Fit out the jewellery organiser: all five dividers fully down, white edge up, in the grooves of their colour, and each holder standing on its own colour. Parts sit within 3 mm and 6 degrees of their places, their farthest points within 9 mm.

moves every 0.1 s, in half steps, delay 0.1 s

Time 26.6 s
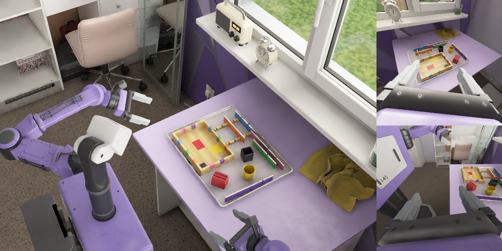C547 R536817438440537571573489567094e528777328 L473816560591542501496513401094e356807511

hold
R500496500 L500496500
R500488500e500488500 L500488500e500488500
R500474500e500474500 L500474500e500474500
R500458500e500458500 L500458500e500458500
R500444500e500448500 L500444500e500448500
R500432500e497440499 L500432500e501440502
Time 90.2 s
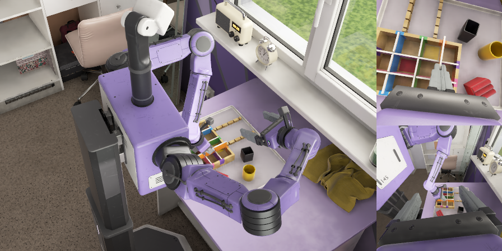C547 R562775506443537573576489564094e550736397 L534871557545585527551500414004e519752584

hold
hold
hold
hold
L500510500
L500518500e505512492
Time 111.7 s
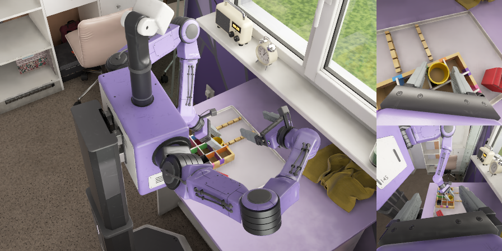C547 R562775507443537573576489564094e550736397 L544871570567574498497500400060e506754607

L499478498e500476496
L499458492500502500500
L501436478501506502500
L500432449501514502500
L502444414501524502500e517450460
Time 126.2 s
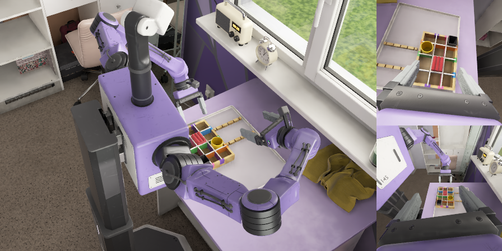C547 R562775507443537573576489564094e550735397 L517849585533577445414500449094e426767626

hold
hold
hold
hold
hold
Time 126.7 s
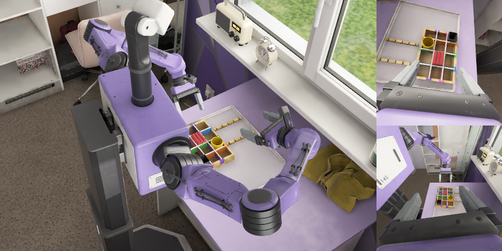C547 R562775507443537573576489564094e550735397 L514849589532577445414500450094e421770624

hold
hold
hold
hold
hold
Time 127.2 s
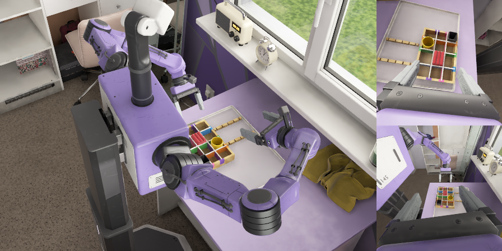C547 R562775507443537573576489564094e550735397 L514849589532577445414500450094e421770624

hold
hold
hold
hold
hold
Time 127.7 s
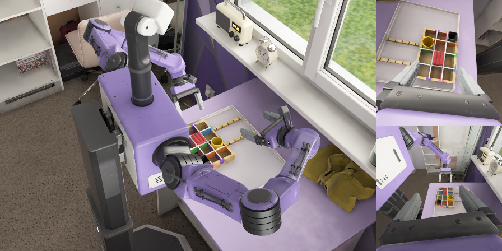C547 R562775507443537573576489564094e550735397 L514849589532577445414500450094e421770624

done
